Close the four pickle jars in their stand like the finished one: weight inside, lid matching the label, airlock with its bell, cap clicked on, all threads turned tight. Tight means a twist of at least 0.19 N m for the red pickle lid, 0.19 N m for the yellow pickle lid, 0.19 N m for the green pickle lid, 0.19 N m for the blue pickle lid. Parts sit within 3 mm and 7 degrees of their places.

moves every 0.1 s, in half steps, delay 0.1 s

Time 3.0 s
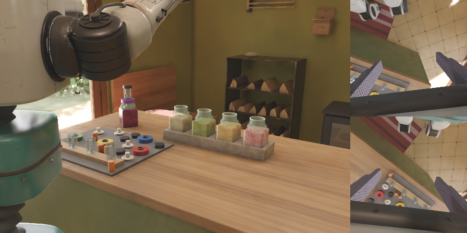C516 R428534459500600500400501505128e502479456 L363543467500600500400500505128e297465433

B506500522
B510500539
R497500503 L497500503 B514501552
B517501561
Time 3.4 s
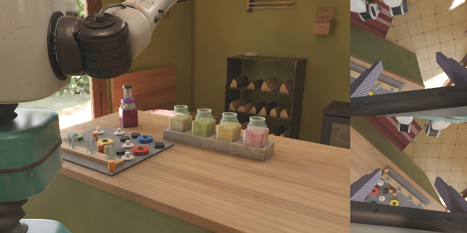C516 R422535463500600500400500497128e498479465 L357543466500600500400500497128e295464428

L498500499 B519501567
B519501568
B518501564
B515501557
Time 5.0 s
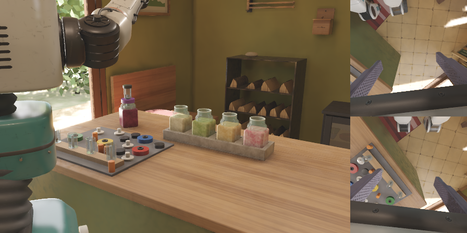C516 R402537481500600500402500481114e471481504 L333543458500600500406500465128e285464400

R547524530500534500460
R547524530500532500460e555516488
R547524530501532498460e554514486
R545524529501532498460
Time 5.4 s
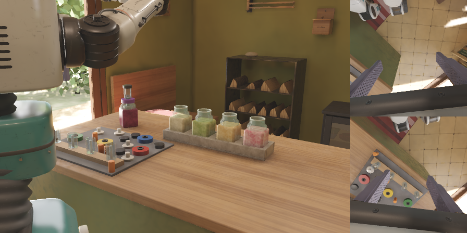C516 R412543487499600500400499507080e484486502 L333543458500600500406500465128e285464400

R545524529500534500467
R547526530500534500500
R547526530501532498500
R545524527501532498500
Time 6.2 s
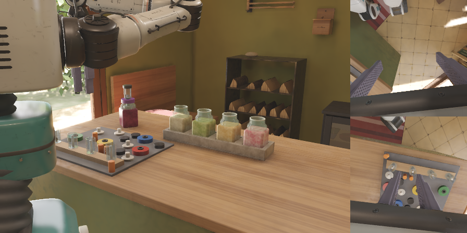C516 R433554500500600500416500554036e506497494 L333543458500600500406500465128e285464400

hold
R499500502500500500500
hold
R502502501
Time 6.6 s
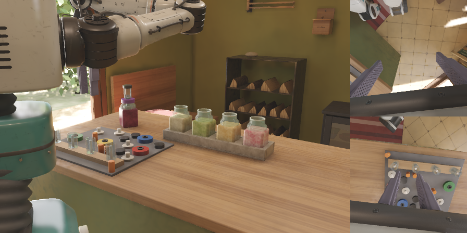C516 R435555501500600500419500559036e509499492 L333543458500600500406500465128e285464400

R510516502500506500500
R522534504500514500500e519508483
R533552508500520500500e533518474
R543564509502526501500
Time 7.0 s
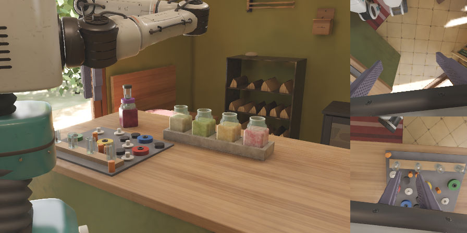C516 R438560502500600500423500564036e511500490 L333543458500600500406500465128e285464400

R550574510500528500500
R551576512500530500500
R549576511500530500500
R549576511501530498500
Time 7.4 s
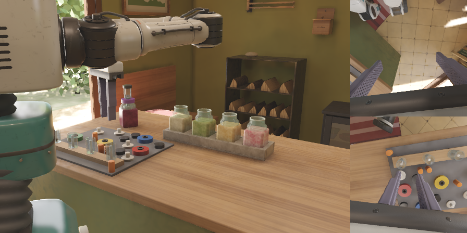C516 R449576504500600500439500580036e519507482 L333543458500600500406500465128e285464400

R547576511501530498500
R543574509502528501500
R536562507502522501500
R526546505500516500500
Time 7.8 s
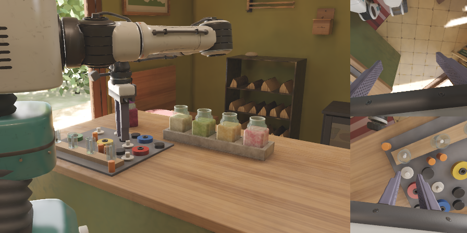C516 R459593506500600500458500591036e525513474 L333543458500600500406500465128e285464400

R511524504500510500500
R504506501
hold
hold
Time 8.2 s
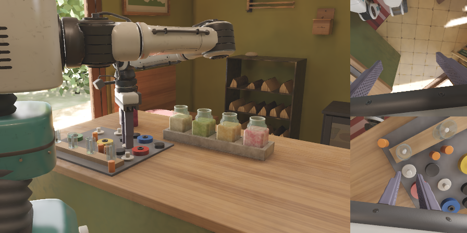C516 R461598507500600500464500593036e526514472 L333543458500600500406500465128e285464400

hold
hold
R497510501
R496520501
R496528499
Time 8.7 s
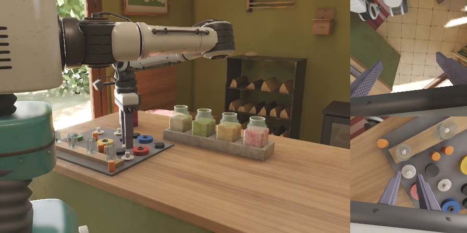C516 R461599507500600500464500593036e526514473 L333543458500600500406500465128e285464400

R498532499
R500526500
R500516500
hold
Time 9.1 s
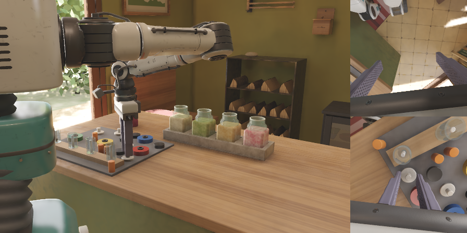C516 R460605507500600500464500593036e525515475 L333543458500600500406500465128e285464400

hold
R500500500500500500474
hold
hold
hold
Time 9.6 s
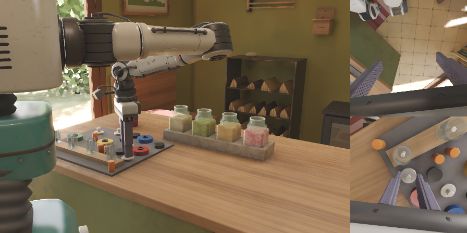C516 R460605507500600500464500593024e525515475 L333543458500600500406500465128e285464400

hold
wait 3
R506478500
R518454502500504500500
R546442508500508500500
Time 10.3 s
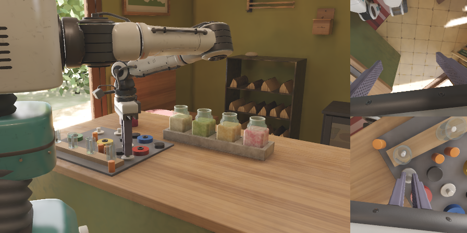C516 R461603507500600500464500593014e525515474 L333543458500600500406500465128e285464400

R574444512500512500500
R592450516500514500500
R598458516501514498500
R600462517499512497500e516512438
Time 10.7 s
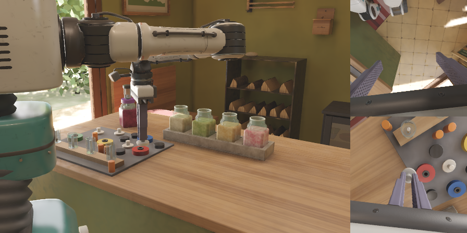C516 R475591509499600500471499596014e532514460 L333543458500600500406500465128e285464400

R602466518499512497500e512516449
R602470518501514498500
R605472517501514498500
R605472517501514498500
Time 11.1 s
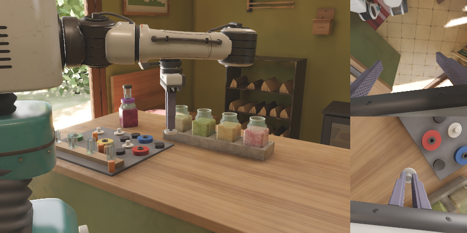C516 R501583513499600500482500598014e535517445 L333543458500600500406500465128e285464400

R604474519501512498500
R604476519499512497500e501506492
R604478519499514497500e499508502
R604478519501514498500
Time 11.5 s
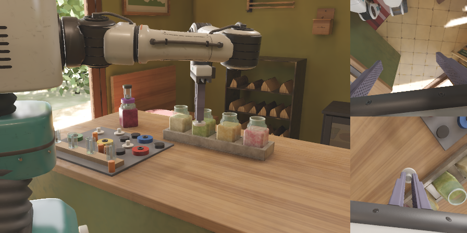C516 R521578517499600500491500600014e536517443 L333543458500600500406500465128e285464400

R606478519501512498500
R606478519501512498500
R605480521501514498500
R603480520501514496500
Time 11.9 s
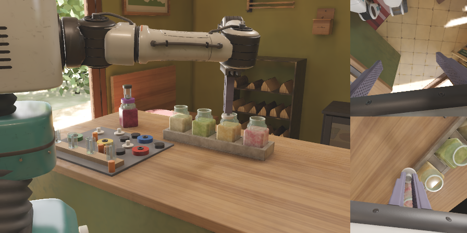C516 R544573520499600500501500600014e535516446 L333543458500600500406500465128e285464400

R601482520499512496500
R585484518499510496500
R565490515501508496500
R537494509
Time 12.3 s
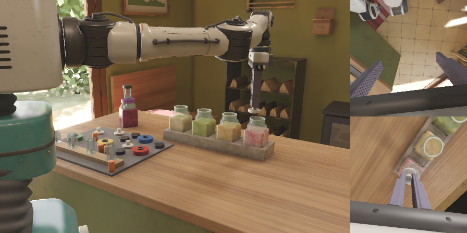C516 R565569524499600500510500599014e533513458 L333543458500600500406500465128e285464400

hold
R501498503499502497500
R499500502
R499500502500500500500
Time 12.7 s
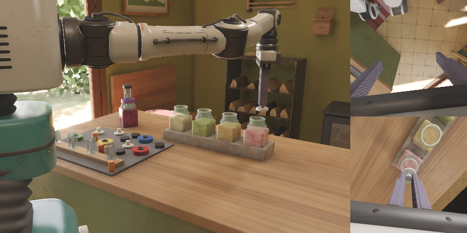C516 R570568525500600500513500599014e531512461 L333543458500600500406500465128e285464400

R497504501
R489520502
R480536503
R482542502
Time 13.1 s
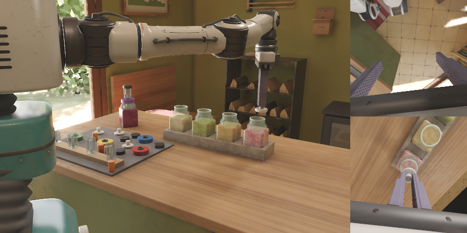C516 R569570525500600500513500599014e532513460 L333543458500600500406500465128e285464400

R493540502
R500534500
R500528500
R500522500
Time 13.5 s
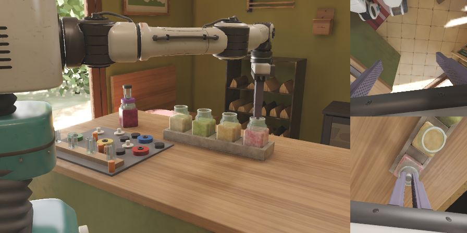C516 R567579525500600500513500599014e532513459 L333543458500600500406500465128e285464400

R500516500
hold
R500502500
hold
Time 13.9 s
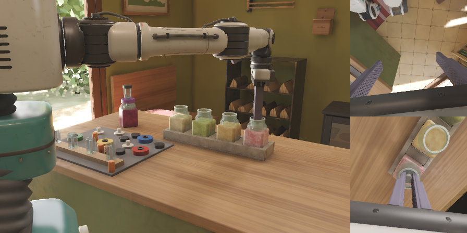C516 R567582525500600500513500599014e532513458 L333543458500600500406500465128e285464400

hold
R500500500500500500510
R500500500500500500504
hold
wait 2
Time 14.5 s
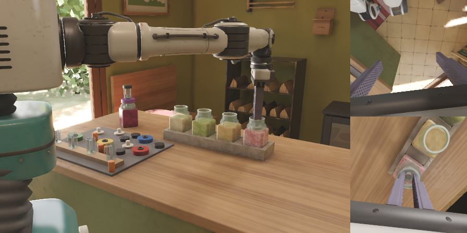C516 R567583525500600500513500599018e532513458 L333543458500600500406500465128e285464400

hold
R499500502500500500495
hold
R500496500
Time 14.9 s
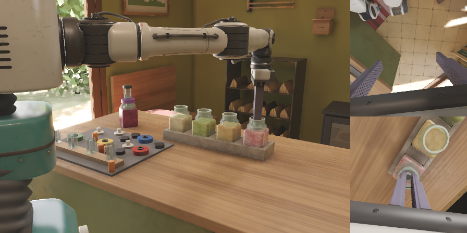C516 R567583526500600500513500599012e532513459 L333543458500600500406500465128e285464400

R496478501
R483460500500500500524
R447460504e507508479 Le498500499
R417470506e507512475
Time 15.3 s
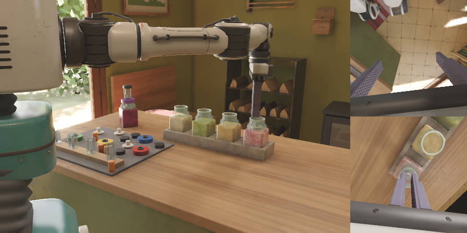C516 R564577526500600500513500599012e533513458 L333543458500600500406500465128e285464400

R399488508
R395504509
R393514508
R393520508
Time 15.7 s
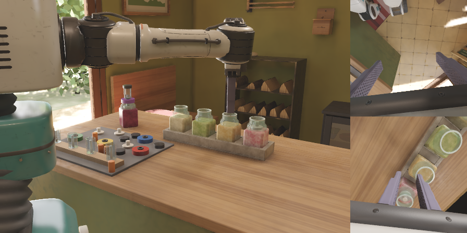C516 R542575528501600500513500599036e534515453 L333543458500600500406500465128e285464400

R393524508
R395526509
R395528509
R397530509
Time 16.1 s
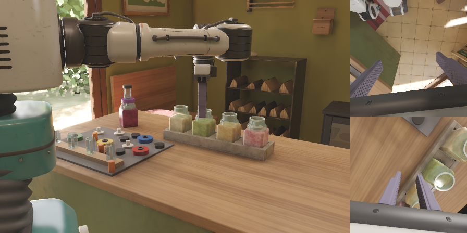C516 R516581530501600500513500599036e533514457 L333543458500600500406500465128e285464400

R397530509
R397530507500502500500
R399532508
R399532510
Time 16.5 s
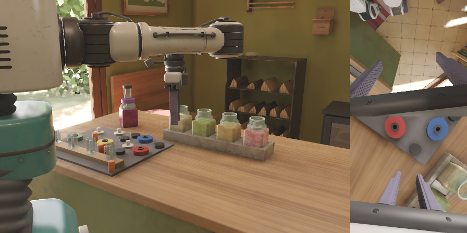C516 R496587532501600500514500599036e530513464 L333543458500600500406500465128e285464400

R397532509501500503500
R397532507e464494559 Le500500500
R399532508
R403528510
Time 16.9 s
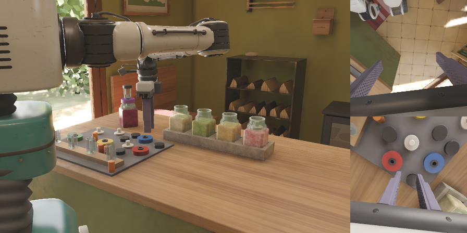C516 R473594534501600500514500599036e523513477 L333543458500600500406500465128e285464400

R419524507
R438514507
R465506502
hold
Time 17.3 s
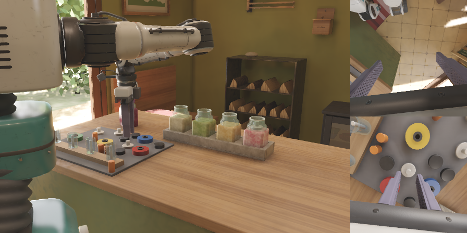C516 R457599535501600500514500599036e514513489 L333543458500600500406500465128e285464400

R500500500
hold
hold
hold
R500504500
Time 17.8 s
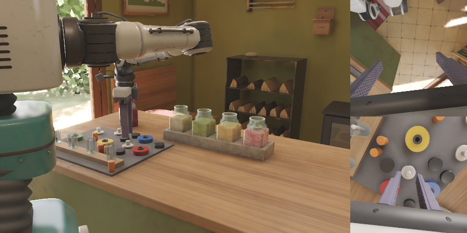C516 R456599535500600500514500599036e513513489 L333543458500600500406500465128e285464400

R500512500
R500522500
R501530498
R501526498
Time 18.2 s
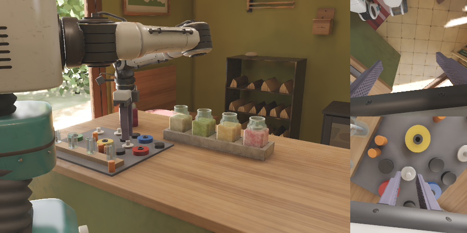C516 R456602535500600500514500599036e513514490 L333543458500600500406500465128e285464400

R499516502
hold
hold
R500500500500500500474
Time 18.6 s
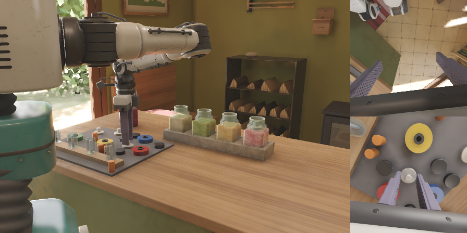C516 R456605535500600500514500599036e512515490 L333543458500600500406500465128e285464400

hold
hold
hold
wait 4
R508478501
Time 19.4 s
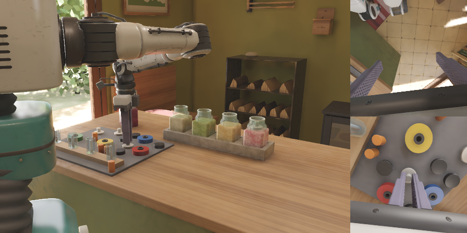C516 R456605535500600500514500599014e512515490 L333543458500600500406500465128e285464400

R521458501
R544444501500502500500
R566438500
R580440501498502499500
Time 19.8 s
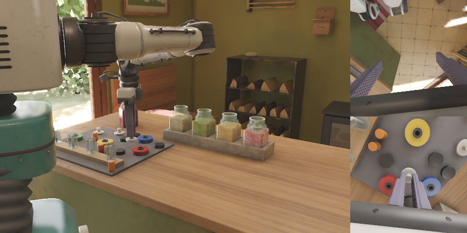C516 R462597536500600501514499599014e516513486 L332543458500600500406500465128e285464400

R588448504498502499500
R592454506
R594458504500502500500
R595460502
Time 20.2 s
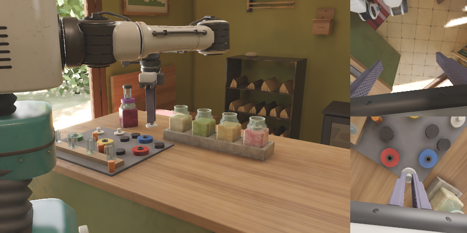C516 R480585536500600500515500599014e524512475 L333543458500600500406500465128e285464400

R597464503501502498500
R598466506499502497500
R598468506
R599472504501502498500
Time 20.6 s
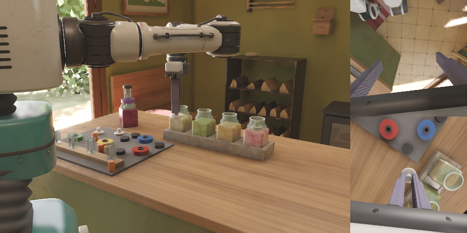C516 R502577537499600500517500599014e529512467 L333543458500600500406500465128e285464400

R601476503501502498500
R600478505501502498500
R600480505501502498500
R600484505501502498500
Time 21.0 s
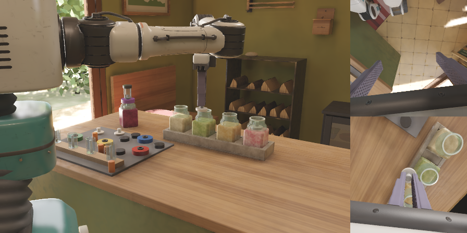C516 R524571538499600500518500598014e531512463 L333543458500600500406500465128e285464400

R597488503
R582492504499502497500
R560496505
R533498503
